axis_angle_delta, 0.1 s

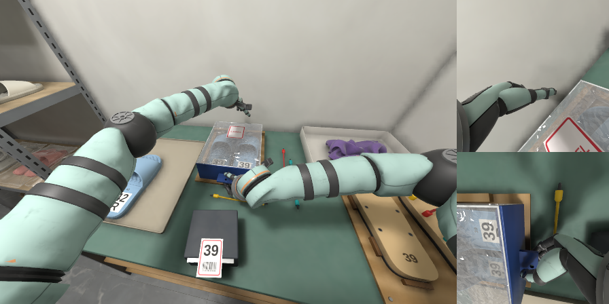R 504 100 892, 70 68 -23, -19 -14 -97, 19, tips 12 24 105, 18 55 105, 3 55 106. L 785 105 974, 21 -2 -98, -97 7 -21, 26, tips 60 -41 93, 18 -82 104, 4 -78 100. Base. Head 11 30. Camera 195 18 1300, 72 17 -67, 19 -98 -4

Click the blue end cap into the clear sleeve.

right position: 0.0 0.0 0.0; gripper: 1.8; thumb: 0.0 0.0 0.0; index: 0.0 0.1 0.0; middle: 0.0 0.0 0.0
left position: 0.0 0.0 0.0; gripper: 8.1; thumb: -4.6 5.0 1.1; index: -0.1 -0.5 0.1; middle: -0.1 -0.9 0.5
base: 0.0 0.0 0.0
